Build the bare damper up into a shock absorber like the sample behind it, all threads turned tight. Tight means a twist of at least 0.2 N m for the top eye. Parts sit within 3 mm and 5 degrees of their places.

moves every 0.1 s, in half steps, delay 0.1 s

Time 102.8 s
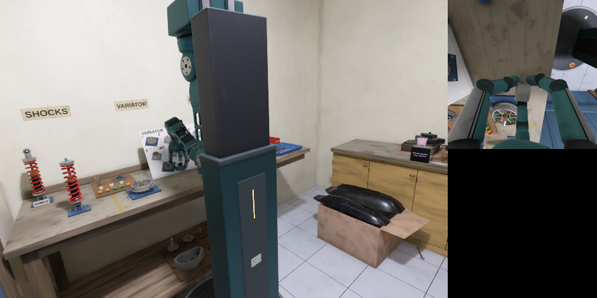C515 R431588518496600506512506401015t500485651i514508651m486508652e477565460

R423432463502476503500m534480471
R421436461501476504500m534480471
R419440461500478503500
R416444460500480503500
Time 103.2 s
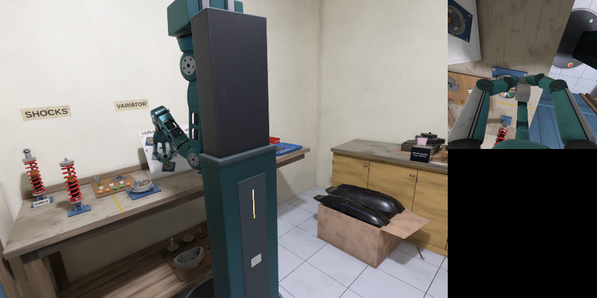C515 R417576511493600507526509404014t500485651i514508651m486508652e468564465

R415446459500480503500
R415448459500480503500
R415448459500482503500t500523486i472483479m529482478
R413450457500484503500t500520489i476486483m525484482
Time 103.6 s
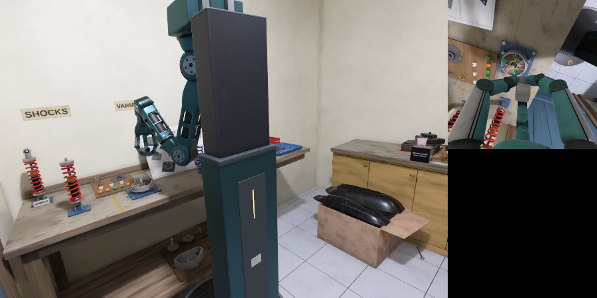C515 R397563502490599506542510410014t500485651i514508651m486508652e447558469

R412454456498486501500m525484482
R411458454498488501500m525484482
R409460455498488501500
R408460454498490501500
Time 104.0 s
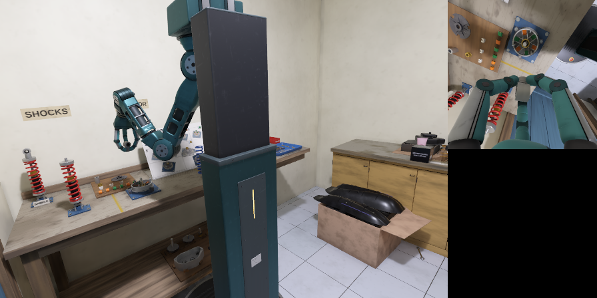C515 R381555494489599505549509413015t500484651i514508651m486508652e434553468

R408464454497492500500t500522487i474485481m527483480
R408468454497492500500t500521488i475485482m526484481
R407474452499492498500t500523486i472484479m529482478
R407478449499494498500t500526484i469482476m532480474
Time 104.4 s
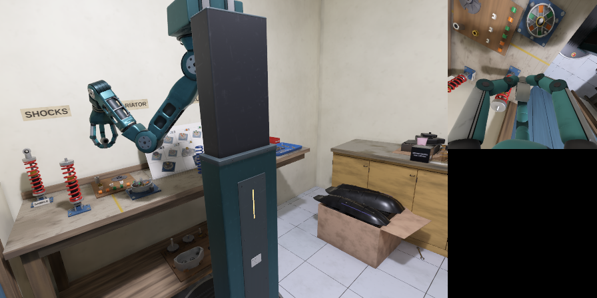C515 R362547484490599503555508417015t500484651i514508651m486508652e420542464

R406484448498496497500t500529482i467480472m534479471
R406490448496498495500m534479471
R414502452498498494500m534479471
R427512459500500493500m534479471
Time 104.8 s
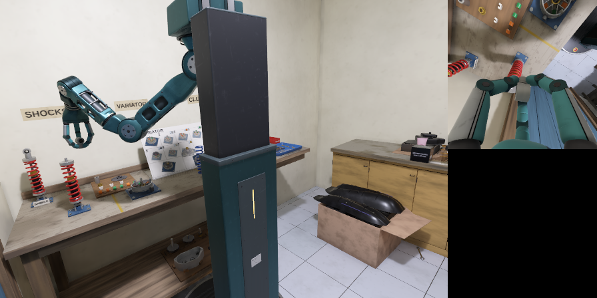C515 R340544472495600501558504419014t500485651i514508651m486508652e405525457

R453522473500502493500m534479471
R476522488498502494500m534479471
R493516498499502498500m534479471
Rt500526484i469482475m532480474
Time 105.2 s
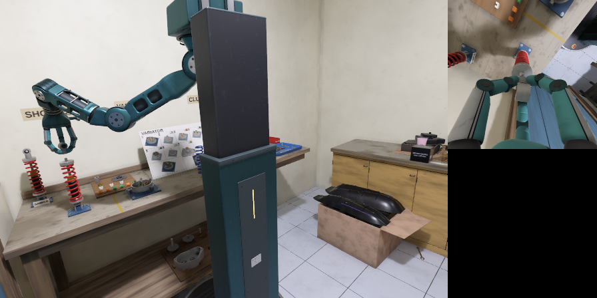C515 R332548466500600500558500418014t500485651i514508651m486508652e401519455

Rt500521488i475485482m526483481
R500500500t500520489i476485483m525484482
R500502500m525484482
R500508500500494500500m525484482
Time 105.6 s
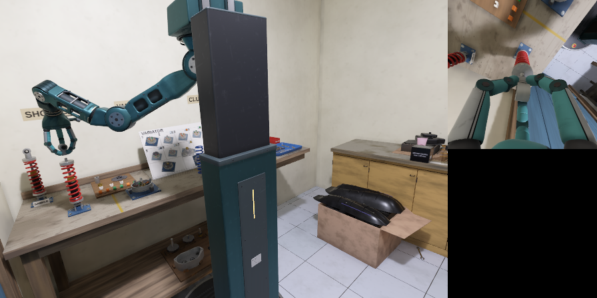C515 R332548467500600500557500418015t500485651i514508651m486508652e402519455

R500514503500488500500m525483482
R500516503m525483482
R501514502m525483482
R500512500i476485483m525483482
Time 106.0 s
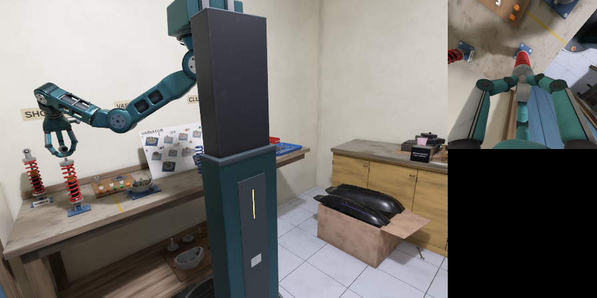C515 R332551467500600500561500421015t500484652i514508651m486508652e403521456

R500510500i476485483m525483482
R500506500i476485483m525483481
Ri476485483m525483481
Ri476485483m525483482
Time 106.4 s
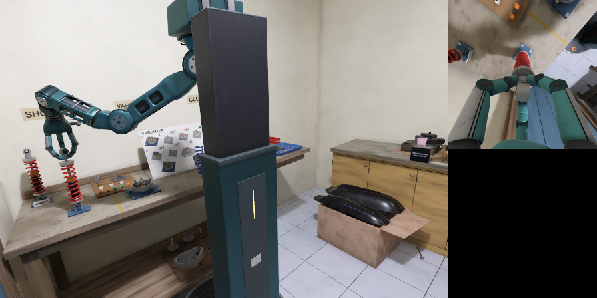C515 R332553467500600500561500421015t500484652i514508651m486508652e403522456

R501500502i476485483m525483482
Ri476485483m525483482
R501502502i476485483m525483481
R500506500i476485483m525483481
R500506500i476485483m525483481
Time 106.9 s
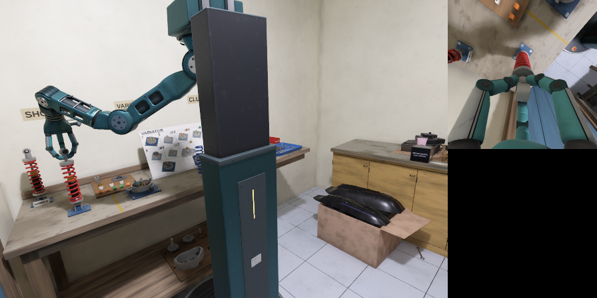C515 R332553467500600500561500421015t500484651i514508651m486508652e403522456

R500506500500506500500i476485483m525483482
R501504502500540500500t500523486i473483479m528481478
R501504502499578498500t500522487i474484481m526482480
R500504500499598498500t500525485i471483478m530480476
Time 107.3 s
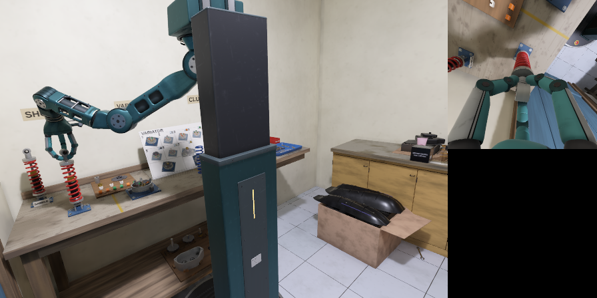C515 R332554467499600500546500411015t500485651i514508651m486508652e403521455

R501504502502596499500t500527483i468481474m533479472
R501504502502564499500t500528481i467480472m534478470
Ri467480472m534478470
Rm534478471
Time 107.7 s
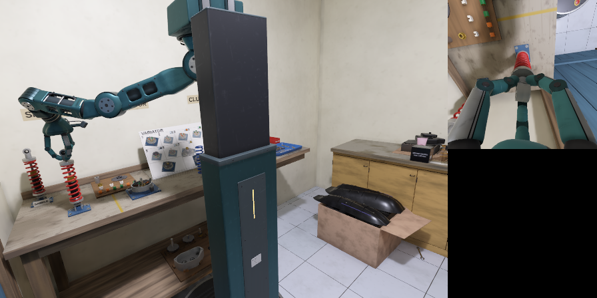C515 R332554467500600500493500400014t500485651i514508651m486508651e396505454

Rt500528482i467480472m534478470
Rt500522488i474484481m527482480
R501502502t500508497i490494495m510493495
Rt500499500i500500501m500500501
R501500502i501500500m499500500
Rt500499499i501501499m499501499
R500494497504488499500t500498499i501501499m499501499
R502486493510478500500t500494500i505503500m495503500
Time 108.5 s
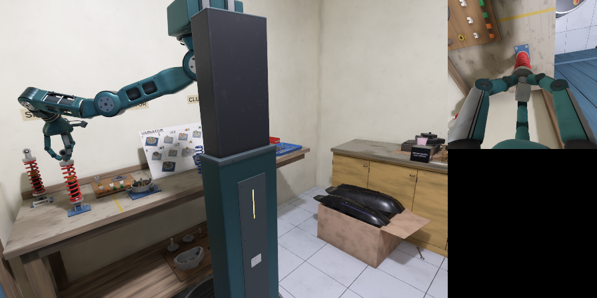C515 R332554467500600500493500400019t500483651i516509652m484509652e396505454

R501480492513472500500t500488501i511506501m489506500
R501480492513470500500t500487501i512507501m488507500
R500484493514470502500m492505500
R501492494512472503500
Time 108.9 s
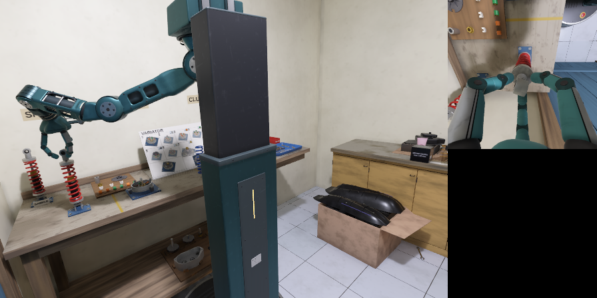C515 R332550466499600508511508401040t500472652i524514652m475514652e398510451

R504496489508482501500
R511498482503492500500t500499500
R524500482500488500500
R535500484500478500500
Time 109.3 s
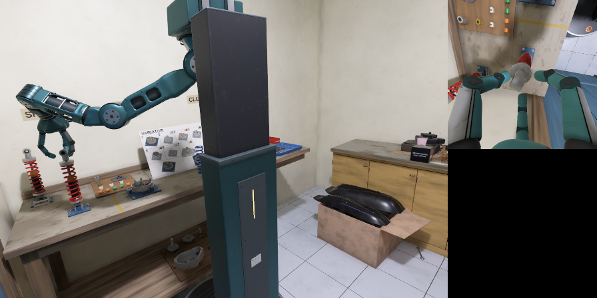C515 R333549463496599514525514404049t500467652i529517653m471516652e402518448

R538502477500472500500t500501500
R528500467500470500500
R507500462499470498500t500505499
R485500466499470498500t500506499
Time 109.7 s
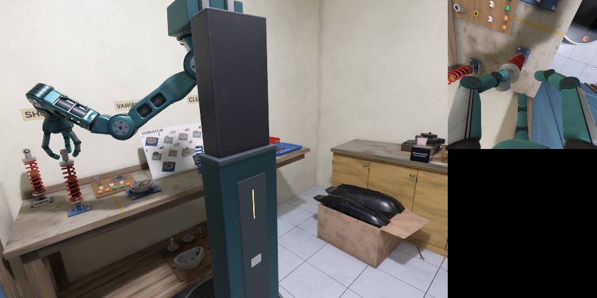C515 R339549460494599513541515410052t500463653i529517653m471516652e407526446

R467502482498470501500t500505499
R458504504500468500500
R467504529500470500500t500498501
R486502545500470500500t500495501
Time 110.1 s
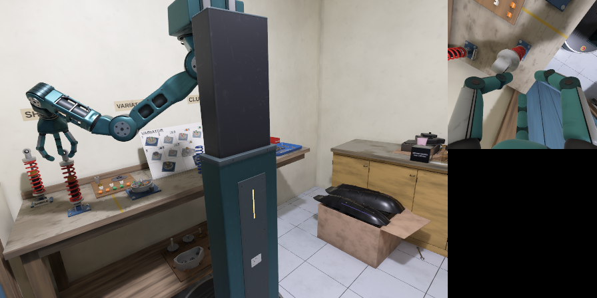C515 R336549455492599512559514420046t500472651i529517653m471516652e407527446

R514500552498470501500t500494502
R532500546500470500500t500493502
R547500533500472500500
R548500507500472500500
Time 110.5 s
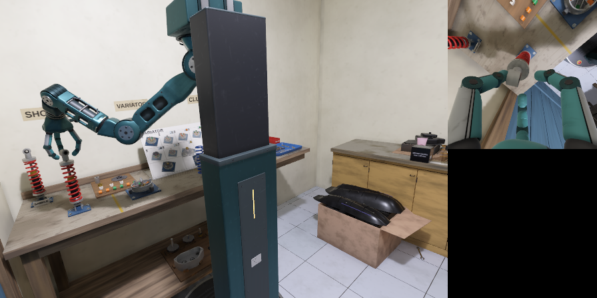C515 R337550465489599510576515437052t500464654i529517653m471516652e412534454

R537500483499472498500t500503499
R520502470499472498500t500505499
R498502464499476498500t500506498
R475502464500482500500t500504499
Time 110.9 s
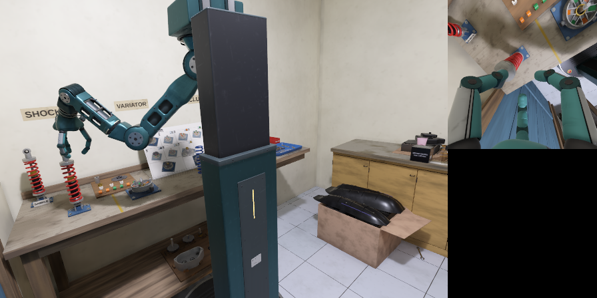C515 R344550463488599507587514452050t500466653i529517653m471516652e416538454

R459502478500490500500
R454502499t500496501
R465502526t500494501
R479500543t500493502
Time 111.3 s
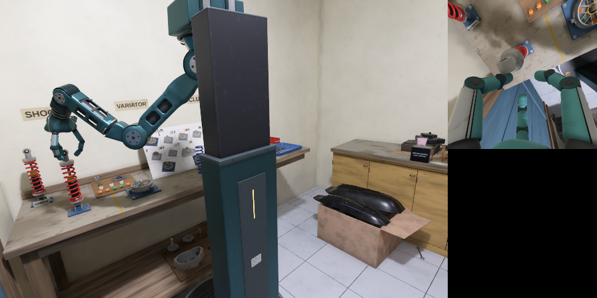C515 R338550459487599507590514458046t500472651i529517653m471516652e413536453

R502500546
R523500541t500497501
R538500521
R540500497t500502500
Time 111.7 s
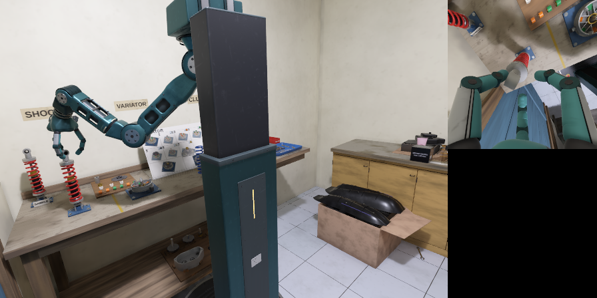C515 R337550466487599506590514459052t500462653i529517653m471516652e413536457

R530500473t500505499
R515500459t500506499
R493500458t500506499
R473500458t500504499
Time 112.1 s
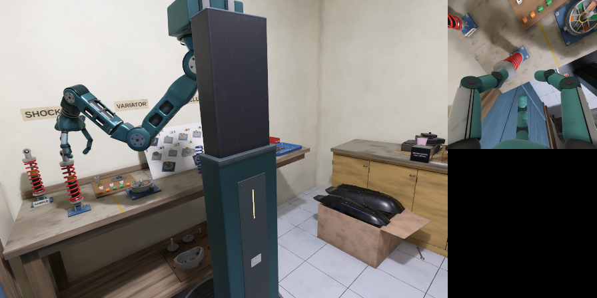C515 R344550465487599507589514457051t500465653i529517653m471516652e416539456

R458502477
R453502500t500497501
R463502527t500495501
R481500544t500493502
